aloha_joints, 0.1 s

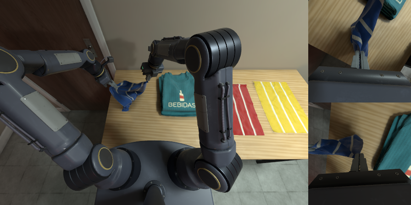R joints -37 51 -23 82 17 48 -9, 530 36 1015, 7 28 -96, 36 -90 -23, 1. L joints 20 33 13 96 -7 50 -67, 490 228 997, 4 -36 -93, -88 -45 14, 3. Torso joints 594. Base. Head 0 60. Camera 40 1 1591, 49 0 -87, 0 -100 0
[0.351, 0.574, 0.224, 1.671, -0.120, 0.878, -1.173, 0.02, -0.650, 0.888, -0.396, 1.430, 0.288, 0.841, -0.163, 0.01, 0.594, 0.000, 0.000, 0.000, -0.002, 1.052]

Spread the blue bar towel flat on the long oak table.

[0.372, 0.525, 0.246, 1.687, -0.107, 0.930, -1.220, 0.00, -0.692, 0.834, -0.430, 1.475, 0.330, 0.868, -0.015, 0.00, 0.594, 0.000, 0.000, 0.000, 0.000, 1.052]
